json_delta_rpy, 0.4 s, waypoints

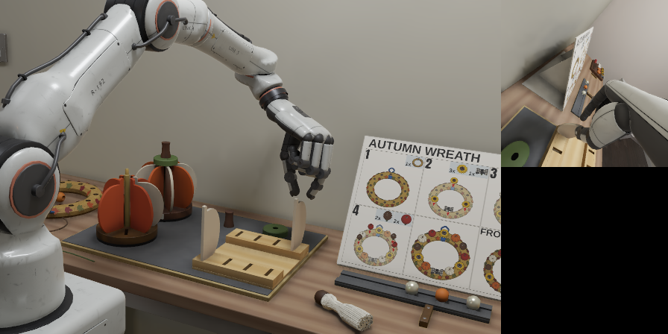R 715 -167 960, -20 -6 -98, -3 -100 6, 5, tips 21 47 176, 22 85 178, 9 62 106, -14 57 94, -30 56 85. Base. Camera -471 -625 1365, 86 43 -27, 46 -89 5

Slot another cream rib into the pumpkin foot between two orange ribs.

{"arm": {"position": {"x": -6.8, "y": -1.1, "z": -31.0}, "grip": 0.00, "thumb": {"thumb_x": 0.0, "thumb_y": 5.4, "thumb_z": 0.5}, "index": {"index_x": 0.5, "index_y": -7.4, "index_z": 0.1}, "middle": {"middle_x": -0.1, "middle_y": 0.0, "middle_z": 0.1}, "ring": {"ring_x": -0.1, "ring_y": 0.5, "ring_z": -0.1}, "little": {"little_x": 0.3, "little_y": 0.1, "little_z": -0.6}}, "base": {"forward": -0.2, "left": 0.1, "turn_left": 0.0}}
